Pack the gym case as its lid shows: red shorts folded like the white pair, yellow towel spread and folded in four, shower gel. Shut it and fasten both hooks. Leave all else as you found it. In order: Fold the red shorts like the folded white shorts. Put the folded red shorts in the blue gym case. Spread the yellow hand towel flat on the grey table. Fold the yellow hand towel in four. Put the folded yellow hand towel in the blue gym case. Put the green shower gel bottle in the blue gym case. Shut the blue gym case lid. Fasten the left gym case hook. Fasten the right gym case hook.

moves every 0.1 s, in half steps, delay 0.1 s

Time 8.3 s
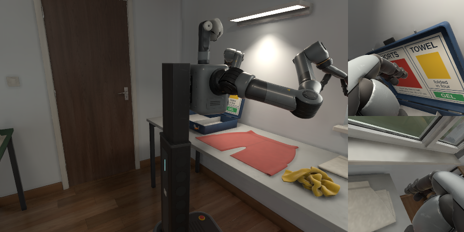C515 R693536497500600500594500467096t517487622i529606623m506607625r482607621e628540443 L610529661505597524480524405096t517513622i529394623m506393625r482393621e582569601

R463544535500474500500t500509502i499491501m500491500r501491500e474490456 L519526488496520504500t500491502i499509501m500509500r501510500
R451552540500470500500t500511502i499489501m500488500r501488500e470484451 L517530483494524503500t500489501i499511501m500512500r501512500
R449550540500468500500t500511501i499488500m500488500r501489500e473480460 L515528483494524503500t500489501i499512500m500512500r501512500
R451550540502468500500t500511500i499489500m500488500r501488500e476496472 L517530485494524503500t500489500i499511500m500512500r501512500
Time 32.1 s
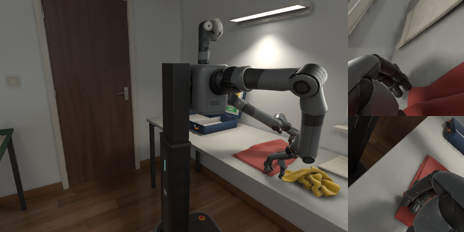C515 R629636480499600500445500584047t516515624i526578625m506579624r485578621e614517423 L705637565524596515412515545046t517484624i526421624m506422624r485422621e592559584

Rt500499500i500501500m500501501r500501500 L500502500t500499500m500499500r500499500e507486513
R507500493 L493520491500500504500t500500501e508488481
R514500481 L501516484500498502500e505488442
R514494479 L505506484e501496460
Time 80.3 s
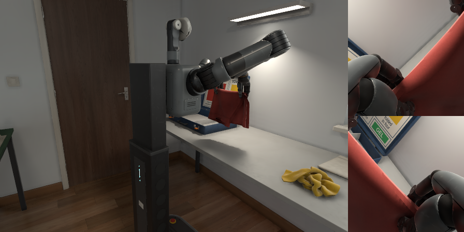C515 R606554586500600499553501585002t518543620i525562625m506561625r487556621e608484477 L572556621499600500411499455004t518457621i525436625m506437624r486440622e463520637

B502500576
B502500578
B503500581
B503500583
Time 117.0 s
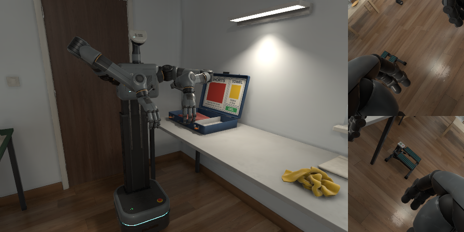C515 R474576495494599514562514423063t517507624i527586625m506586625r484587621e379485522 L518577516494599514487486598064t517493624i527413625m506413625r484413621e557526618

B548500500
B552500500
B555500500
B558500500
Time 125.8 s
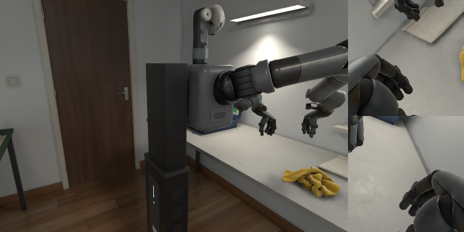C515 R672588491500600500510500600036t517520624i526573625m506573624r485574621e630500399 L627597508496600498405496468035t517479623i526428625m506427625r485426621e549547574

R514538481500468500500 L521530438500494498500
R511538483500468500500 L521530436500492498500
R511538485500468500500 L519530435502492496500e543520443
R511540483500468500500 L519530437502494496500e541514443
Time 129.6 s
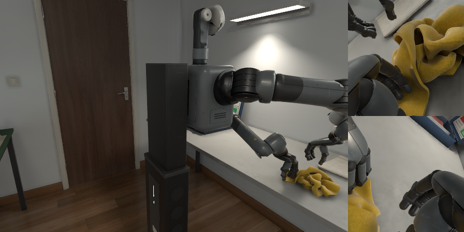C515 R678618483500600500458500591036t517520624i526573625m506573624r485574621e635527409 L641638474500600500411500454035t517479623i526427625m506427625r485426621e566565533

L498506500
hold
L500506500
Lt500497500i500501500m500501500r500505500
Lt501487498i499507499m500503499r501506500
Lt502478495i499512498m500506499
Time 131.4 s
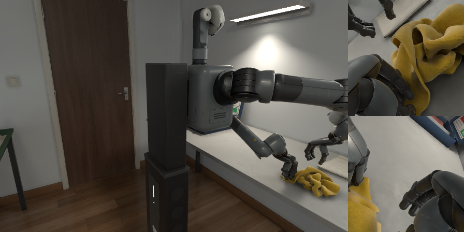C515 R678618483500600500458500591036t517520624i526573625m506573624r485574621e635527409 L641639474501600500411501455008t518463621i525440624m506437624r486441621e566565532

Lt499510502i501494501r499493500
Lt499510502i501493501m500496501
Lt500509502m500496501
Lt500500501i500499501m500499501r500505500
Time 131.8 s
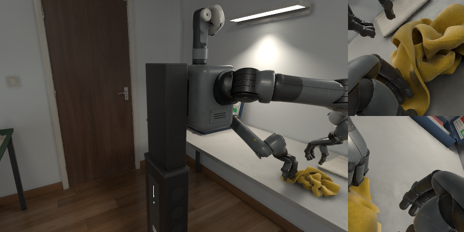C515 R678618483500600500458500591036t517520624i526573625m506573624r485574621e635527409 L641639474500600500411500455018t517471623i525436624m506436624r486434621e566565532

Lt501491498i500504499m500502500r501506500
Lt501483495i499508498m500504499
Lt502482494i499509497m500505498r500503500
Lt502479492i499511496m500506498
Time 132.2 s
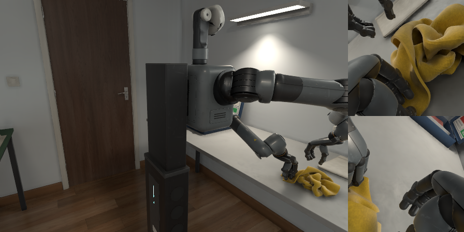C515 R678618483500600500458500591036t517520624i526573625m506573624r485574621e635527409 L641639474500600500411501455006t517462621i525440623m506437623r486439621e566565532

Lt502483493i499510497m500506499
Lt502488495r500501500
L498504500t502492497i499507498r500502500
L500506502t500514506i500495503m500497503r500499500
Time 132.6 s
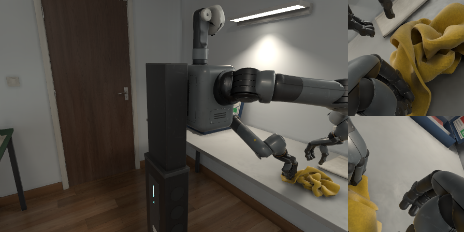C515 R678618483500600500458500591036t517520624i526573625m506573624r485574621e635527409 L641639474500600500411500455000t517452618i524444622m506443622r486441621e566565532

Lt500510505i500496502m500497502r500502500
Lt501500501i500501500m500499501r500502500
L500508502t500505502i500499501m500500501r500501500
Lt500496499i500501500r500503500
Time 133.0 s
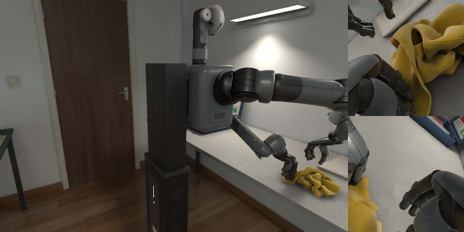C515 R678618483501600500458500591036t517520624i526573625m506573624r485574621e635527409 L641639474501600500411501455000t517458622i524444623m506442623r487443621e566565532

Lt501488495i500506498m500502500
Lt503477489i499511495m500505498
L498506500t503477489i499512495m500506498
Lr500501500
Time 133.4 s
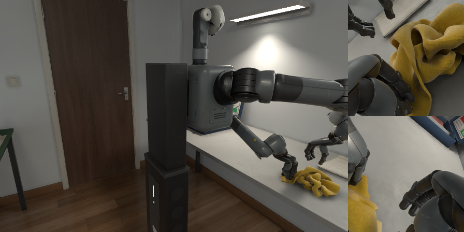C515 R678618483500600500458500591036t517520624i526573625m506573624r485574621e635527409 L641639474501600500411501455000t516452619i524445623m506445622r487445621e566565532

Lt505481490i499513494
Lt505481490i499514494m500505498r500502500
L500508502m500506498
L500500500500500500500t501506504i500500502m500502502r500505500
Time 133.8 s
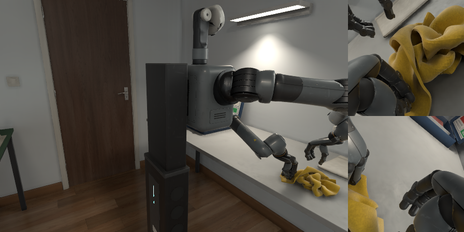C515 R678618483500600500458500591036t517520624i526573625m506573624r485574621e635527409 L641639474501600500411501455000t516451620i524445623m506445623r487446621e566565532

Lr500505500
Lt501504503i500502501m500503501r500505500
Lt501499501i499505500m500505500
Li499506500m500505500
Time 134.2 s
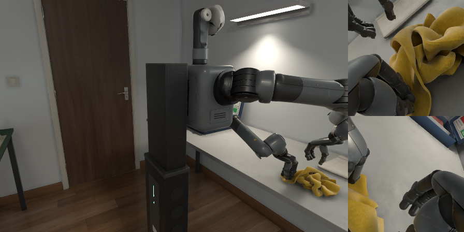C515 R678618483500600500458500591036t517520624i526573625m506573624r485574621e635527409 L641639474501600500411501455000t516456623i524445625m506446625r487452621e566565532

Li499507499m500505500
Lt501492497i499507497m500503498
Lt503479491i499514494m500506496
Lt505468484i498520491m500508495
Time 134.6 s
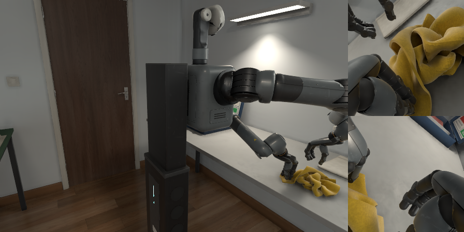C515 R678618483500600500458500591036t517520624i526573625m506573624r485574621e635527409 L641639474501600500411501455000t516455623i524449625m506450624r487452621e566565532

Lt506468484i498520491
Lm500509495
L500500500t506471485m500509495
L500488502500500502500t504483492i499509496m500504497r500496500
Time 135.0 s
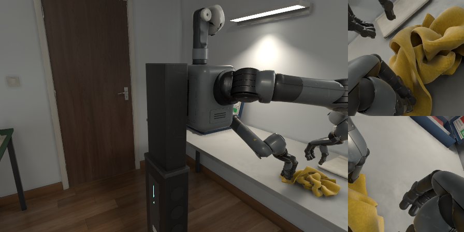C515 R678618483500600500458500591036t517520624i526573625m506573624r485574621e635527409 L641638473501600500411501455000t515453623i524448625m506449624r487452621e566565532

L502476502t502497498i500504498m500501499r500495500
L502474500t502512500i500498498m500492500r499490500
L502480498t501507501i500499499m500498500r500496500
L504488496502500498500t501510501i501494500m500493501r499493500
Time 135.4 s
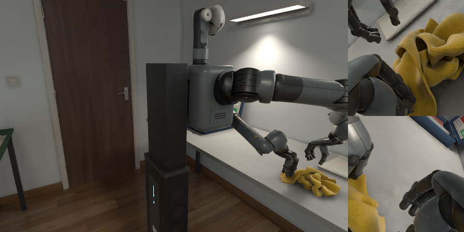C515 R678618483500600500458500591036t517520624i526573625m506573624r485574621e635527409 L641634474500600500411500455000t516460623i524447624m506444624r487445621e566564534

L506494497502500496500t501512501i501488501m500491501r499492500
L504498496502500496500t500516500i501485500m500485500r499490500
Lt500518500i502483500r499487500
L500500500t500519500i502481500m500487500r499485500
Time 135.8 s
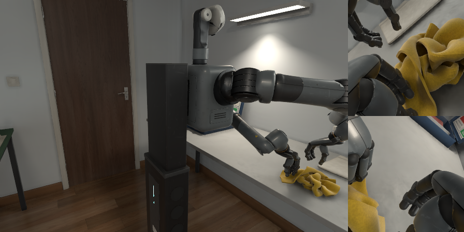C515 R678618483500600500458500591036t517520624i526573625m506573624r485574621e635527409 L642633473502600502411503455022t517472624i525434625m506434625r486437621e567564533

Lt500518500i502481500m500481500r498480500
Lt500513500m500484500r499484500
Lr499489500
Li500498500
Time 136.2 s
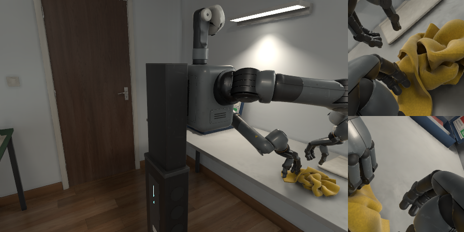C515 R678618483500600500458500591036t517520624i526573625m506573624r485574621e635527409 L643633473502600502411503455061t517492624i527414625m506415625r484416621e567564533

hold
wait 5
L500504500
L500514500
L498522500
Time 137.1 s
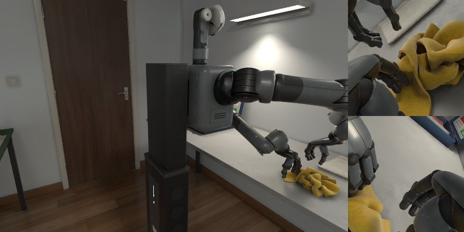C515 R678618483500600500458500591036t517520624i526573625m506573624r485574621e635527409 L643633473502600502411503455064t517494624i527413625m506413625r484413621e567564532

L500524500
L500518500
L500510502
hold
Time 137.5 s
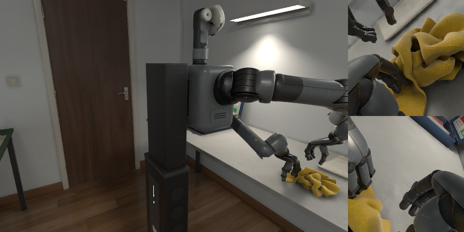C515 R678618483500600500458500591036t517520624i526573625m506573624r485574621e635527409 L643638473503600502411503455064t517494624i527413625m506413625r484413621e566565531

hold
hold
hold
L498506500500502500500
L498508502502504498500
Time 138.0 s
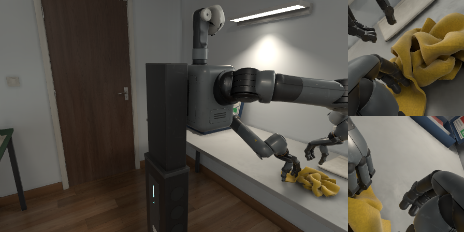C515 R678618483500600500458500591036t517520624i526573625m506573624r485574621e635527409 L643638473504600502411504455064t517494624i527413625m506413624r484413621e566566531

L498510502502504498500m500499500
L498508502502506498500
L498508502502506498500
L500508502502506498500i500501500
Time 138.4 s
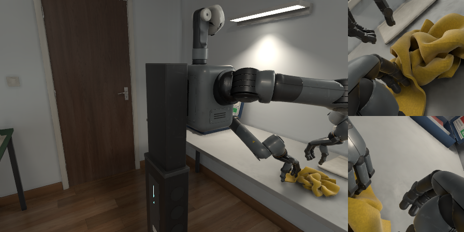C515 R678618483500600500458500591036t517520624i526573625m506573624r485574621e635527409 L642638473507600504409508459065t517494624i527412625m506413624r484413621e565566532

L500508502502506498500
L500508504502504498500t500498500i500503500m500502500r500502500
Lt500491500i500505500r501506500
L504510504502502500500t500479499i499512500m500506500
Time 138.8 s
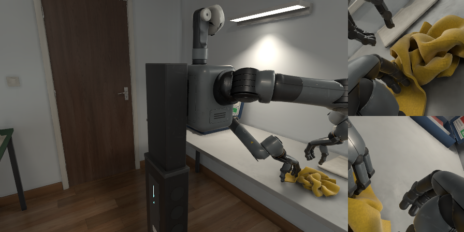C515 R678618483501600500458500591036t517520624i526573625m506573624r485574621e635527409 L642638473509599505408510461063t518494624i527414625m506414624r484415621e565566533

L505508506t501467495i499518499m500509499
L505508506t502466493i499518498m500511499r500504500
L506506504500500498500t502476493i499516497m500513498r501508500
L504504502t501491498m500511500r501511500
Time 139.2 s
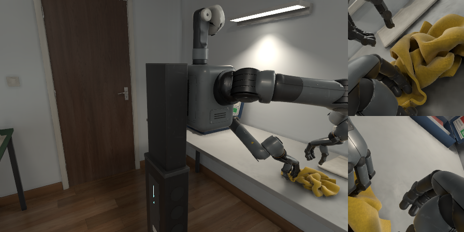C515 R678618483500600500458500591036t517520624i526573625m506573624r485574621e635527409 L643639474509599506408511462019t518462619i526431624m506423623r484420621e565566533

L502504500t500503502i500503500m500506501r501507500
L502504500500500500500t498514505i500495502m500501502r500502500
L504504500t498523505i501488502m500495501r500496500
L504504502500500500500t498516504i501492502m500499502r500499500
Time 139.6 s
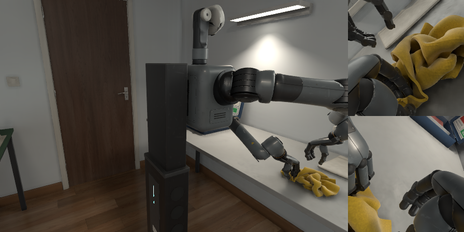C515 R678618483501600500458500591036t517520624i526573625m506573624r485574621e635527409 L644639475510599506408512462021t517469622i525433624m506430623r485428621e566566532

L506504502t499511502i501492501m500496502r500499500
L506504504t500504501i500497501m500500502r500503500
L506506504500500500500m500500501r500502500
L506508504t500499500i500501500m500502500r500502500
